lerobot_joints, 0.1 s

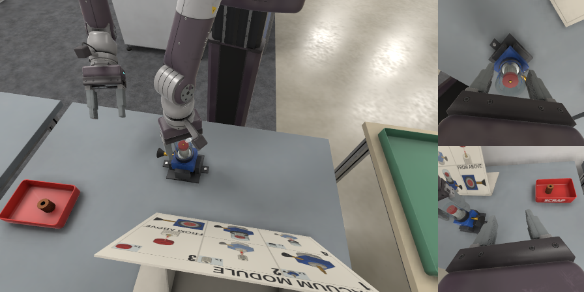R joints 20 32 85 57 132 51 6, 485 -204 985, 74 35 -57, 42 -91 0, 61. L joints -23 65 27 59 -1 29 -115, 488 11 927, 0 0 -100, 66 -75 0, 70. Torso joints 918. Base. Camera 806 182 1449, -56 -13 -82, -30 95 6
{"right_j1.pos": 19.6, "right_j2.pos": 31.5, "right_j3.pos": 85.0, "right_j4.pos": 57.3, "right_j5.pos": 131.9, "right_j6.pos": 51.0, "right_j7.pos": 5.6, "right_grip.pos": 65, "left_j1.pos": -22.6, "left_j2.pos": 65.0, "left_j3.pos": 27.1, "left_j4.pos": 59.3, "left_j5.pos": -0.6, "left_j6.pos": 28.6, "left_j7.pos": -115.3, "left_grip.pos": 74, "t1.pos": 917.7, "forward.pos": 0.0, "left.pos": 0.0, "turn_left.pos": 0.0}

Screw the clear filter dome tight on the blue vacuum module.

{"right_j1.pos": 19.7, "right_j2.pos": 31.4, "right_j3.pos": 85.1, "right_j4.pos": 57.3, "right_j5.pos": 131.9, "right_j6.pos": 51.1, "right_j7.pos": 5.6, "right_grip.pos": 65, "left_j1.pos": -22.6, "left_j2.pos": 64.7, "left_j3.pos": 27.3, "left_j4.pos": 59.5, "left_j5.pos": -0.6, "left_j6.pos": 28.1, "left_j7.pos": -115.6, "left_grip.pos": 81, "t1.pos": 917.7, "forward.pos": 0.0, "left.pos": -0.2, "turn_left.pos": 0.0}
